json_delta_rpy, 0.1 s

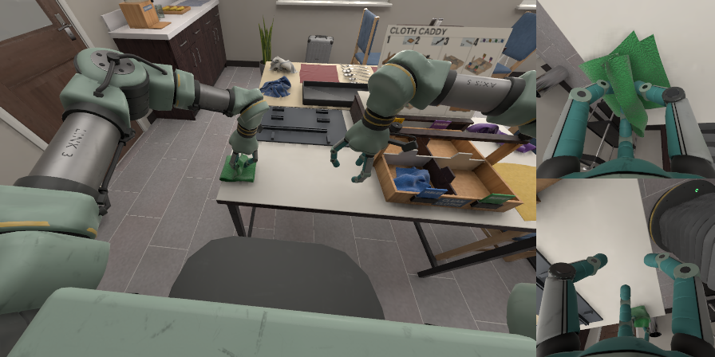R 462 -199 140, 0 0 -100, -63 77 0, 59, tips 0 -38 147, 33 19 147, -32 18 147. L 544 150 35, -1 26 -97, 4 -96 -26, 22, tips 0 20 147, 16 -10 146, -16 -9 146. Base. Head 5 52. Camera 102 5 530, 61 5 -79, 9 -100 0

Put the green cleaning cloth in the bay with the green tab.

{"left": {"position": {"x": 0.1, "y": -1.3, "z": -0.1}, "rotation": {"roll": -2.0, "pitch": 0.3, "yaw": 0.0}, "grip": 0.26, "thumb": {"thumb_x": 0.0, "thumb_y": 7.0, "thumb_z": -0.1}, "index": {"index_x": 4.8, "index_y": -3.4, "index_z": 0.4}, "middle": {"middle_x": -5.7, "middle_y": -3.0, "middle_z": 0.2}}}
